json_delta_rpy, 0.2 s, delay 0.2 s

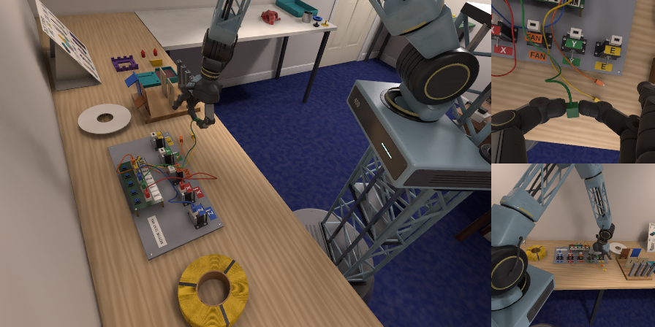R 650 -199 145, 23 12 -97, 54 -84 3, 14, tips 0 -21 158, 30 105 172, 0 16 160, -30 105 172. Base. Camera 601 589 762, -14 -68 -72, -99 7 12

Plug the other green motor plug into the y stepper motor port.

{"arm": {"position": {"x": 52.4, "y": 1.7, "z": -1.3}, "rotation": {"roll": 1.6, "pitch": -3.7, "yaw": -1.1}, "grip": 0.00, "index": {"index_x": 0.0, "index_y": -3.9, "index_z": 2.2}}}
